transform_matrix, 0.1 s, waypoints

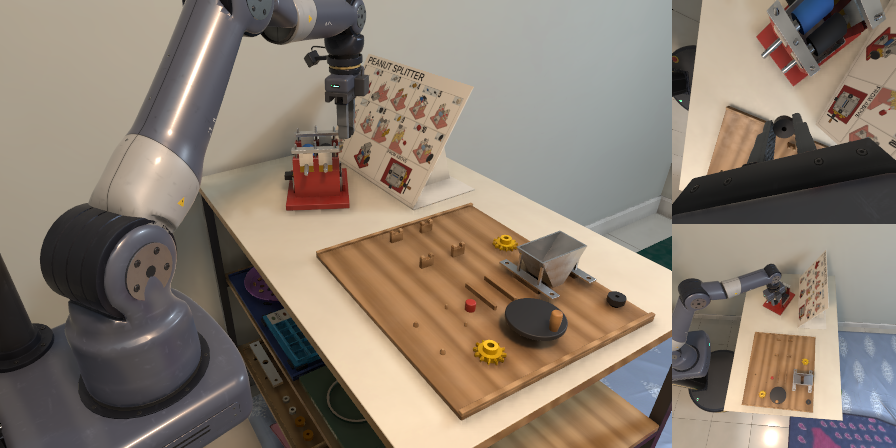R 617 232 1054, 0 0 -100, 87 49 0, 26. Base. Camera -42 -532 1423, 54 67 -51, 76 -65 -3
matrix: -0.491 0.871 0.003 0.617 0.871 0.491 0.001 0.232 0.000 0.003 -1.000 1.054; gripper: 0.026
base: 0.000 0.000 0.000

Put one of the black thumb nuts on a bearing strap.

matrix: -0.863 0.506 -0.002 0.613 0.506 0.863 0.010 0.323 0.007 0.007 -1.000 1.045; gripper: 0.000
